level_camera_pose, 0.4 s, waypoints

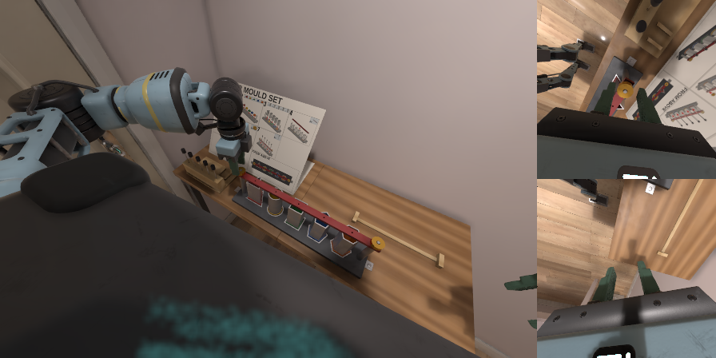R 407 341 29, 0 100 0, 6 0 100, 38. L -91 406 383, 0 100 0, 27 0 96, 38. Base. Head 28 51. Camera 553, 0 77 63, 100 0 0
R602585257500600500506500600038 L477601346500600500527500596038 B500500500 E500500

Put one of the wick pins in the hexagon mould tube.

L469597348500600500483500598038 E499500
